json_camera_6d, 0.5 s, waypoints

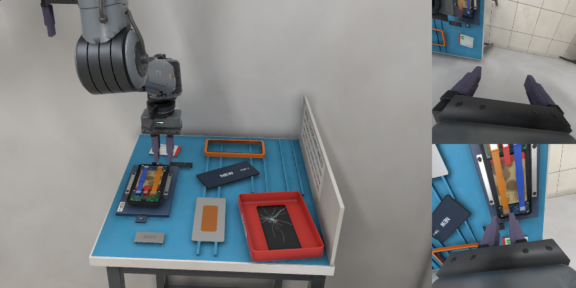R -135 29 1164, -1 87 49, -100 -4 3, 24. L -366 -286 1145, -2 87 49, -100 -3 3, 94. Base. Camera 655, 2 -87 -49
{"right": {"position": [-0.135, 0.029, 1.164], "rotation": [-0.046, 0.488, -0.872, -0.999, -0.035, 0.033], "gripper": 0.024}, "left": {"position": [-0.366, -0.286, 1.145], "rotation": [-0.041, 0.486, -0.873, -0.999, -0.033, 0.028], "gripper": 0.094}, "base": [0.000, 0.000, 0.000]}

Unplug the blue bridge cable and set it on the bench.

{"right": {"position": [-0.181, 0.066, 1.109], "rotation": [-0.037, 0.488, -0.872, -0.999, -0.028, 0.026], "gripper": 0.022}, "left": {"position": [-0.366, -0.286, 1.146], "rotation": [-0.041, 0.488, -0.872, -0.999, -0.033, 0.028], "gripper": 0.094}, "base": [0.000, 0.000, 0.000]}
